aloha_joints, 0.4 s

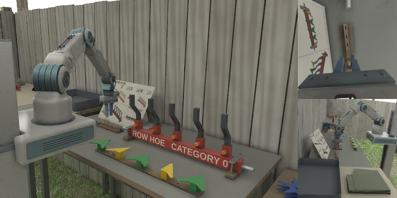R joints -36 61 -13 79 16 43 109, 593 281 95, -1 -2 -100, -100 2 1, 21. Torso joints 610. Base. Camera -464 -930 552, 75 63 -22, 65 -76 2
[-0.631, 1.061, -0.230, 1.376, 0.275, 0.754, 1.901, 0.19, 0.610, 0.000, 0.000, 0.000]

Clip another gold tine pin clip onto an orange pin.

[-0.636, 1.080, -0.231, 1.378, 0.273, 0.734, 1.899, 0.19, 0.610, 0.000, 0.000, 0.000]
